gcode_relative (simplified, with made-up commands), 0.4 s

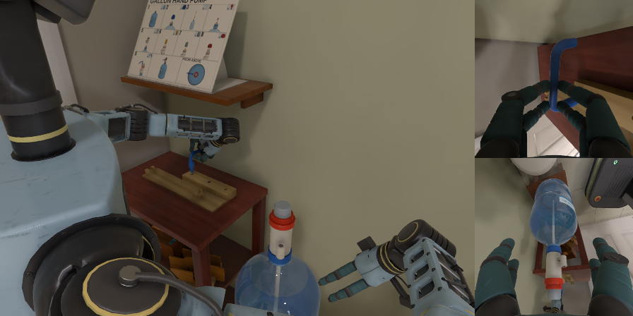R 545 -129 894, -2 54 -84, -100 -3 0, 112, tips 19 -66 131, 19 66 131, -19 66 131, -19 -66 131. L 493 549 947, -21 77 -60, 18 -58 -80, 8, tips 18 12 130, 19 -12 131, -19 -13 130, -19 12 131. Base. Camera 79 -408 1453, 47 75 -46, 85 -53 -1

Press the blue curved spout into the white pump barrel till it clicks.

T2 G91 G1 X-0.1 Y-86.0 Z18.3 A-1.7 B-4.1 C-22.7 S0.0
